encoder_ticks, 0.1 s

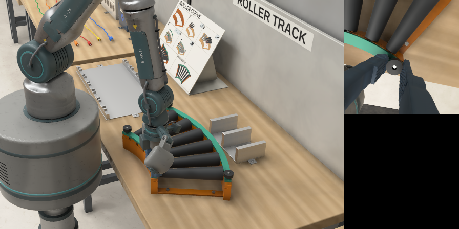R joints 67 33 135 1 12 131, 177 -344 935, 1 0 -100, -32 -95 0, 26. Torso joints 295. Base. Camera -534 -1235 1838, 56 65 -52, 77 -64 3
2811,2419,3585,2060,2183,3535,26,295,0,0,2048

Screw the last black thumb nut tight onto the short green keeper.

2815,2418,3589,2046,2187,3831,1,295,0,0,2048
